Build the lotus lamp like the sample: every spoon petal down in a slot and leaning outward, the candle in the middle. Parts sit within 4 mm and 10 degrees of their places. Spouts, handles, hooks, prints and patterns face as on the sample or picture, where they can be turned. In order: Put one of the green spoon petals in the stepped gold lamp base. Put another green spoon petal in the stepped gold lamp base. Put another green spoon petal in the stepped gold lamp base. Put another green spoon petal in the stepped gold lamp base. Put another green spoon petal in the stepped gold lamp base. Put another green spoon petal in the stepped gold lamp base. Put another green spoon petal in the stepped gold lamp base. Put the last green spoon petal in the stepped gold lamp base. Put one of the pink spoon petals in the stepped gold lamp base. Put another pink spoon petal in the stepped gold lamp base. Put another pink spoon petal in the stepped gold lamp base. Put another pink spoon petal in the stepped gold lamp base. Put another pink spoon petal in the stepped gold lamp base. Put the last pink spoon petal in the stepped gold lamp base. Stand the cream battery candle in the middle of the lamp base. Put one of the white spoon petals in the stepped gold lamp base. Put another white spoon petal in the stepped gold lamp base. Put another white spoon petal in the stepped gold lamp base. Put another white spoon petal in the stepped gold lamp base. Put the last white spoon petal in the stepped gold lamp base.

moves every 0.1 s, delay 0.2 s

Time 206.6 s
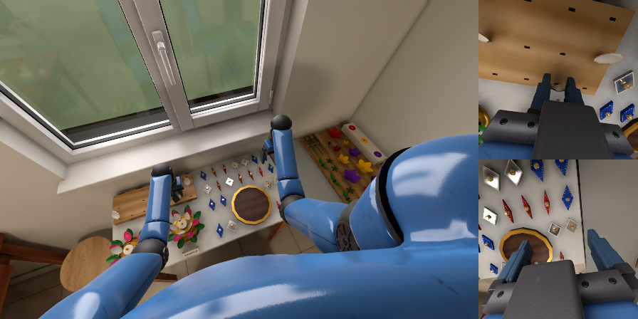C557 R540689376500600500594500534094e546646298 L424720341499600502594500535026e439645264

hold
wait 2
L500497500
L500494500
L500491500
L500486499
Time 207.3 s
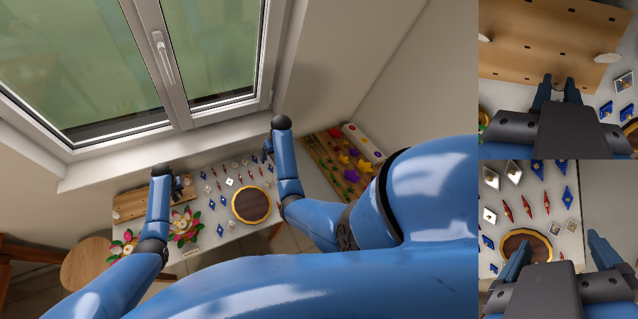C557 R540689376500600500594500534094e546646298 L424719342499600502594500535024e439645263

L498475496500504500500
L496468491500510500500
L492473480500520500500
L488483470500529500500
L485491466500534500500
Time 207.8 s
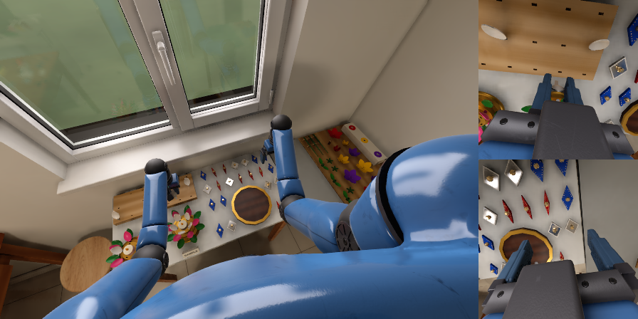C557 R540689376500600500594500534094e546646298 L423707339500600502597500524024e439647260

L485496466500535500500
L486498466500534500500
L486498467500534500500
L486498467500534500500
L486498467500534500500
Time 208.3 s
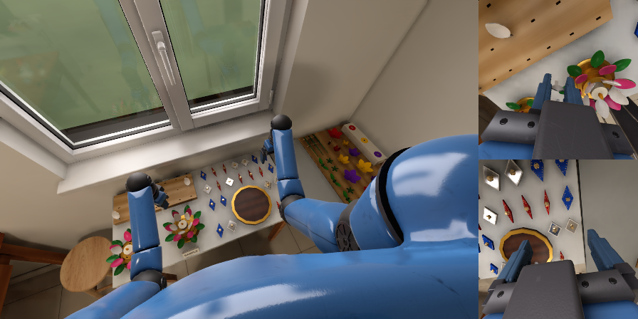C557 R540689376500600500594500534094e546646298 L414703318502600503589500455024e440652242

L486498467499535500500
L486498467499535500500
L486498466500534500500
L486498466500534500500
L486498467500534500500
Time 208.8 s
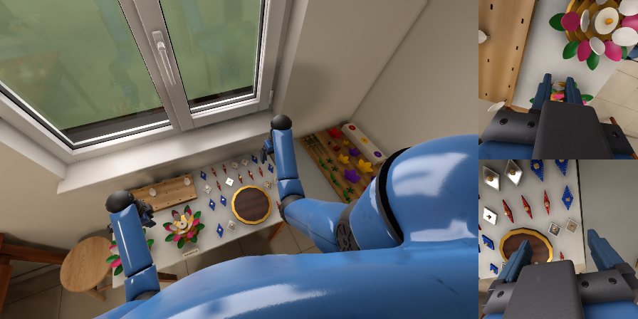C557 R540689376500600500594500534094e546646298 L406702300504600501543499410024e444654230

L486498467499535500500
L486497466499535500500
L486498467500534500500
L486500468500533500500
L487502471499530500500
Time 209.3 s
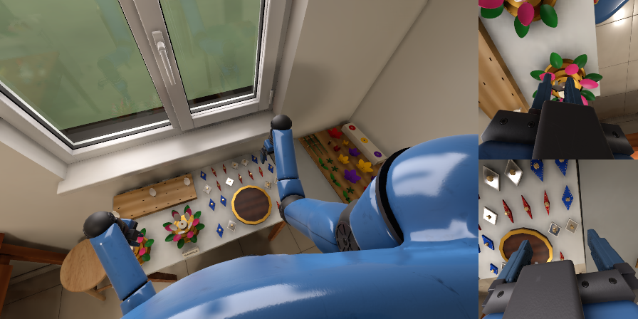C557 R540689376500600500594500534094e546646298 L399701281504600499478500402024e449654223

L492507482499519500500
L498511493499507500500
L500507499
L500502500500500501500
hold
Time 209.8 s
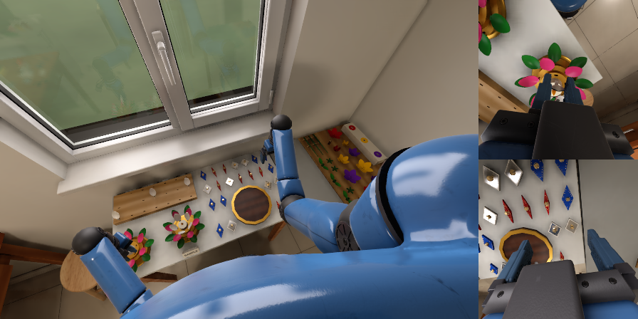C557 R540689376500600500594500534094e546646298 L395704273504600497451499413024e451654221

hold
L500505500500500499500
L500510500
L500512500
L500512500500500499500
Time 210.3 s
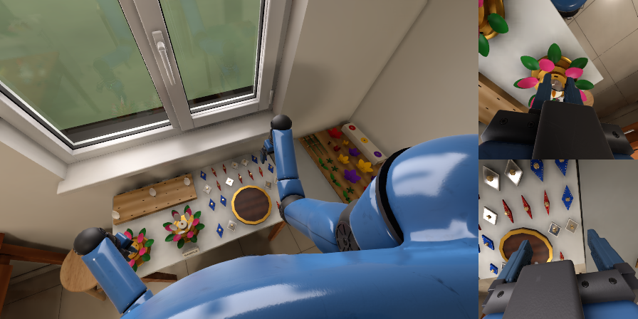C557 R540689376500600500594500534094e545646298 L395706273504600497451499413024e451654221

L500511500
L500509500
L500508500
L500507500
L500504500
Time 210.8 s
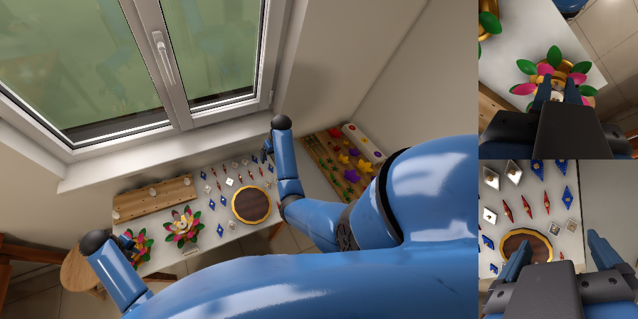C557 R540689376500600500594500534094e546646298 L395712273505600497451500413024e451654221

hold
hold
hold
L500499500500500500513
hold
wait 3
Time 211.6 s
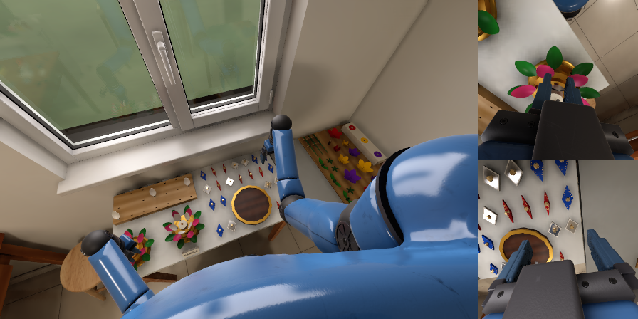C557 R540689376500600500594500534094e546646298 L395713273505600497451500413025e451654221

hold
L500495500
L499486500500499500500
L495478505500491500500
L489474513500479501500
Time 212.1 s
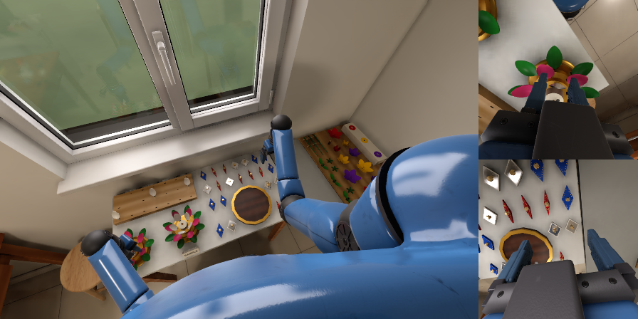C557 R540689376500600500594500534094e546646298 L395712273505600497451500413037e451654221

L484479519500471501500
L481490522501467501500
L480498522501465501500
L480500522500464500500
L481500522500464500500
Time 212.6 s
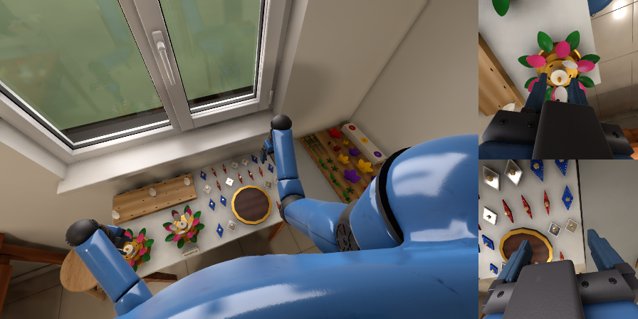C557 R540689376500600500594500534094e546646298 L387702282504600500497500400037e442654229

L481499522500465501500
L481499522500465501500
L480500523500464501500
L480500523499464501500
L480499522499465501500
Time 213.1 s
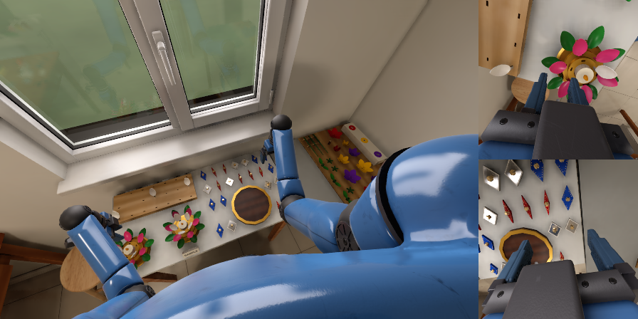C557 R540689376500600500594500534094e546646298 L378702293503600502555500417037e434652237

L480499521500464501500
L480500521500464501500
L481500522499464500500
L481499522499464500500
L481502521500465500500
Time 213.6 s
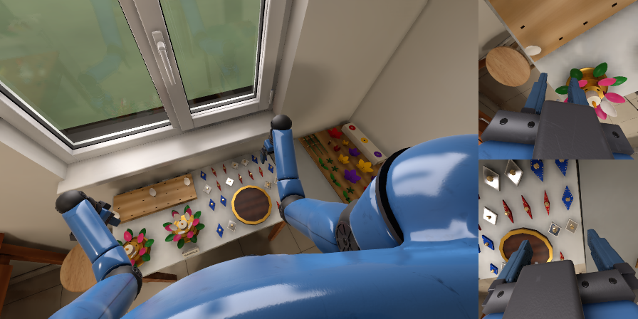C557 R540689376500600500594500534094e546646298 L365703306501600501597500478037e421646251

L481509521500466500500
L486515516500474500500
L494519507500488501500
L499516501
hold
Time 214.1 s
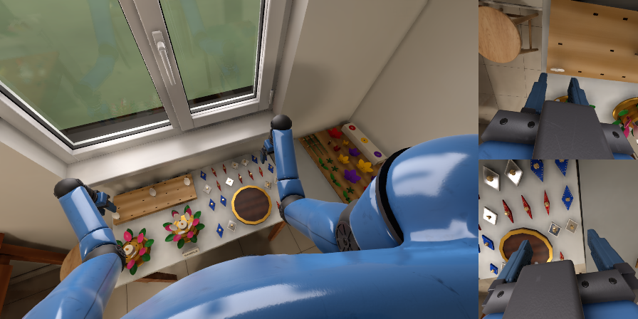C557 R540689376500600500594500534094e546646298 L356708316501600500594500534037e412639260

hold
hold
hold
L500510500500499500500
L500519499500498501497
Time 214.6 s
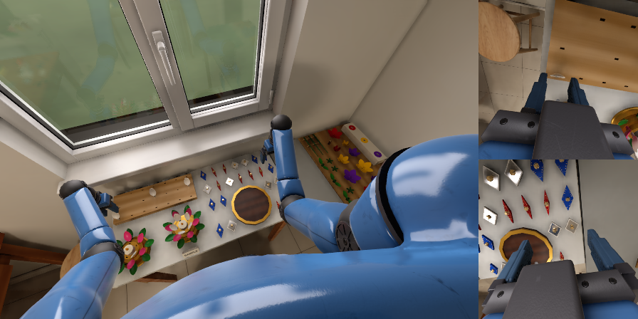C557 R540689376500600500594500534094e545646298 L356710317500600500594500535037e412639260

L500521499
L500518500
L500510500
L500502500501500500497
hold
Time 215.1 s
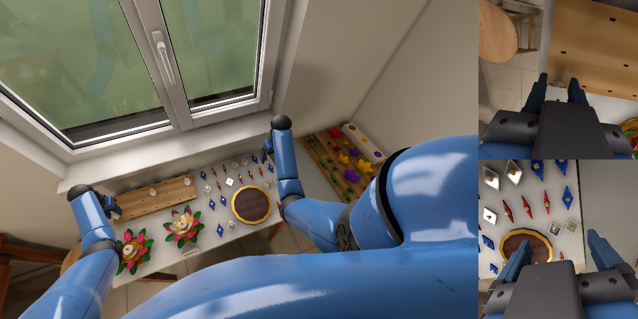C557 R540689376500600500594500534094e546646298 L356719316499600500593501536034e411638261

L500500500500500500497
L500500500
L500500500500500500497
hold
L500500500500500500497
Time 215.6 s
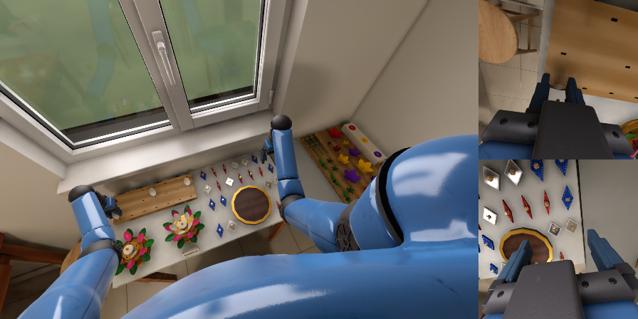C557 R540689376500600500594500534094e545646298 L356720316499600500593501536028e410638262

hold
hold
L500497500500500500497
L500494500
L500491500
L501486500
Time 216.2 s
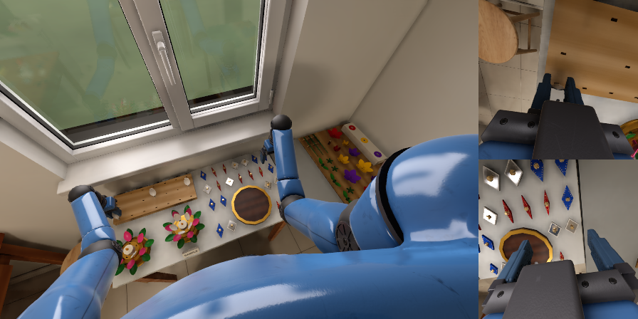C557 R540689376500600500594500534094e546646298 L356719316499600500593501536025e411639261

L501474500
L501464498500497500500
L504462491500487500500
L508465484500477500500
L511478480500471500500
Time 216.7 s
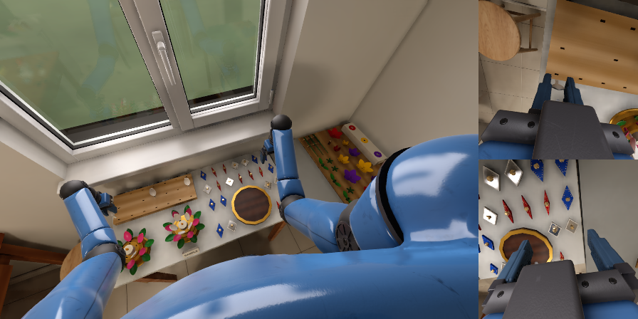C557 R540689376500600500594500534094e546646298 L357706316499600501591501541024e414641258

L513492478500467500500
L513499476500465500500
L512500476501465500500
L512501477501465500500
L513501477500466500500
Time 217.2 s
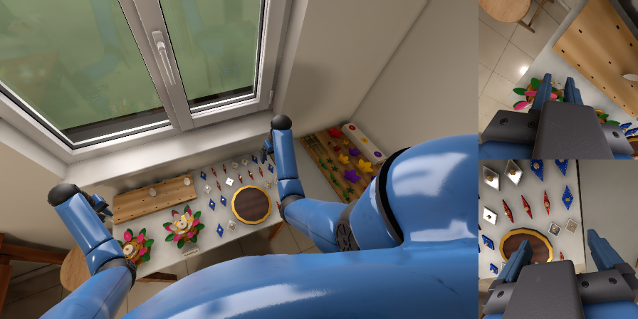C557 R540689376500600500594500534094e546646298 L363698304498600500553501585024e423648248

L513500477500466500500
L512500477500465500500
L512500477500465500500
L512500477500466500500
L513500477500466501500
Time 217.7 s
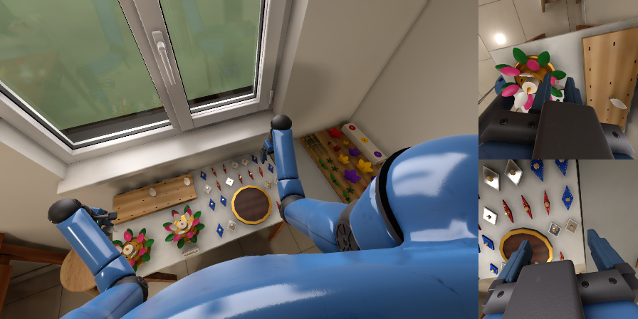C557 R540689376500600500594500534094e546646298 L370698292497600499489500599024e431652238

L513500477499466501500
L513500476499465500500
L512500476500465500500
L512500477500466501500
L513501478500466500500
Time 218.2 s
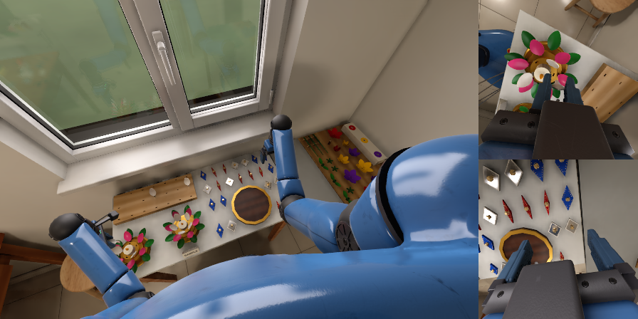C557 R540689376500600500594500534094e546646298 L377698279497600497430500571024e441654230

L512506479499469500500
L510512482499473500500
L506514489500484500500
L502513497
L500508500
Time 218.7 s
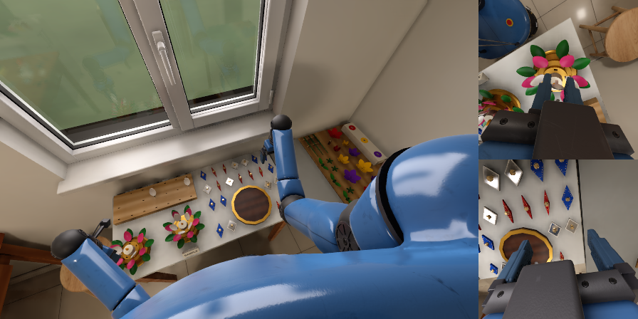C557 R540689376500600500594500534094e545646298 L383701268499600495402500522024e448654224

hold
hold
hold
L500505500499500500500
L500510500
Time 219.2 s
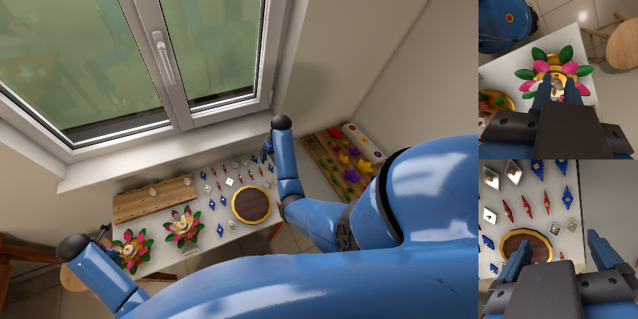C557 R540689376500600500594500534094e546646298 L383704267499600495402500521024e449654224

L500512500
L500512500
L500511500499500500500
L500509500
L500508500
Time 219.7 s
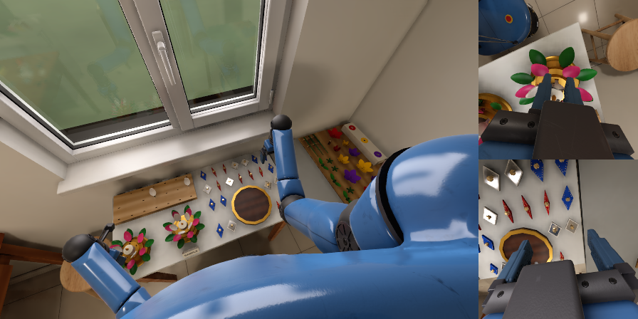C557 R540689376500600500594500534094e546646298 L383710267499600494402500521024e448654224

L500507500
hold
hold
L500500500
hold
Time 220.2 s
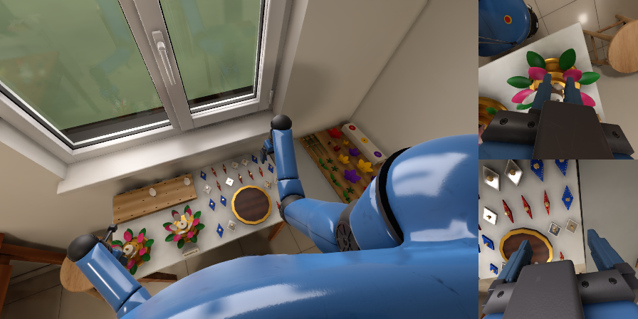C557 R540689376500600500594500534094e546646298 L383713268499600494402500521024e448654224

L501500500500500500513
hold
hold
hold
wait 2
L499498500
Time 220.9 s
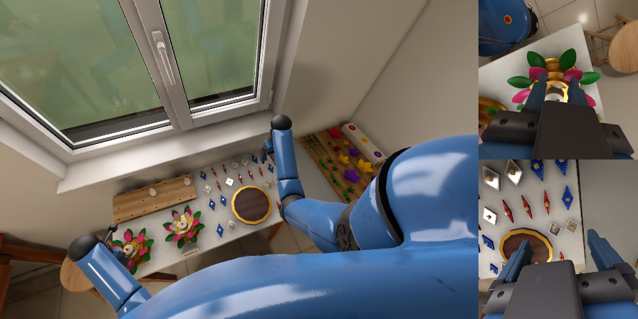C557 R540689376500600500594500534094e546646298 L383713268499600494402500521037e448654224

L500490500
L502482503500503500500
L508476515500512501500
L514474527499522501500
L520483536498529500500
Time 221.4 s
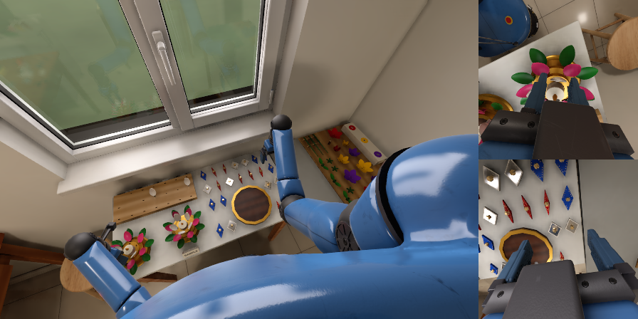C557 R540689376500600500594500534094e546646298 L385706271498600494404499529037e448654224

L522494541498533500500
L522499543499535501500
L522500543499535501500
L522500543500534500500
L523500543500534500500
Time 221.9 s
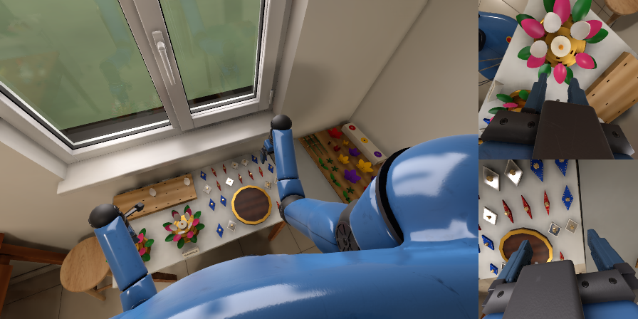C557 R540689376500600500594500534094e546646298 L396702293491599494439500579037e444654229

L523500543500535501500
L523500543500535502500
L523500544500534501500
L522500544500534501500
L522499544501534501500
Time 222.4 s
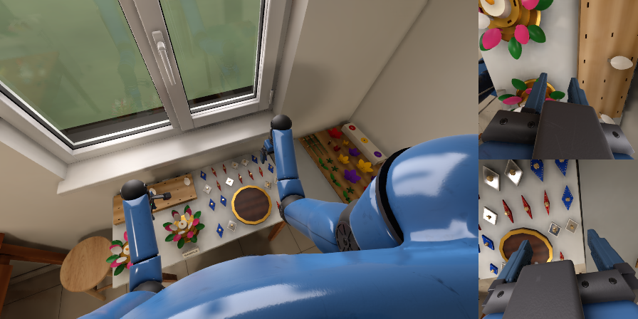C557 R540689376500600500594500534094e546646298 L409702317487599500501501600037e441652241

L523499543501534501500
L524500543501534501500
L524500543502534501500
L524499544502535501500
L524500543501534501500
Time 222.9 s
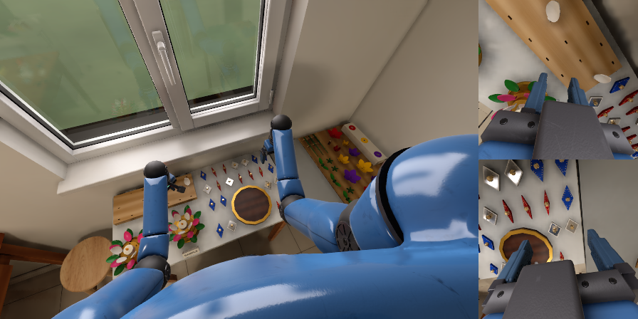C557 R540689376500600500594500534094e546646298 L422702341488599510563500578037e441648257

L522506541501532501500
L520513535502528500500
L512517520502517500500
L503518506501506500500
L499511500
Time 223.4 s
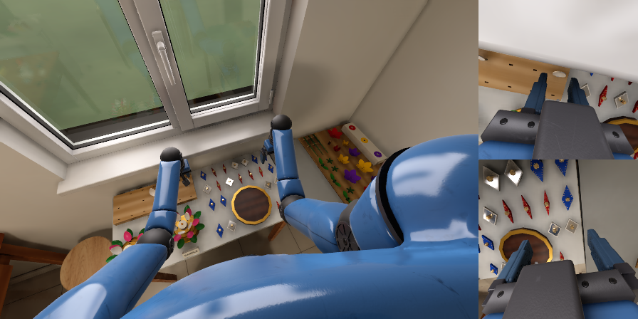C557 R540689376500600500594500534094e545646298 L433707361493598517594501535037e443641271

L499503498
hold
hold
L500510500500499500500
L499520500500498501497
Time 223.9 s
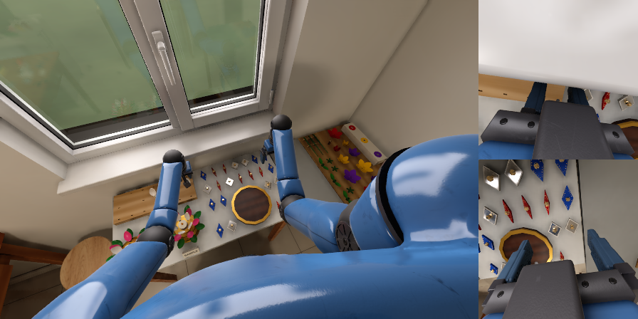C557 R540689376500600500594500534094e546646298 L433710361493598517594500534037e443641272

L499522500
L500518500
L500510499501499500497
L500503499
L500500500500500500497
